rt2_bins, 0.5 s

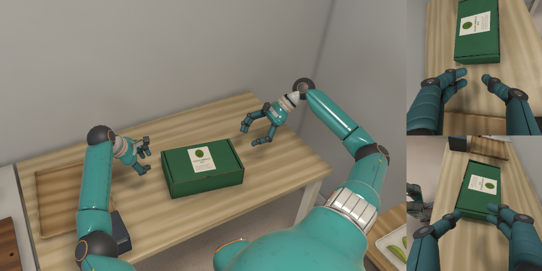R 465 -418 183, 31 64 -71, 95 -24 20, 45, tips 0 -32 145, 12 31 147, -12 31 147. L 613 -86 170, 6 -59 -80, -83 41 -37, 26, tips 0 22 146, 12 -21 146, -12 -20 147. Base. Camera -105 351 1028, 54 -51 -67, -67 -74 3

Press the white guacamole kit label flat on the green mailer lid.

0 106 107 136 128 128 128 163 128 128 128 128 128 128 128 128 128 128 128 128 128 128 128 203 128 128 128 128 128 128 128 128 128 128 128 128
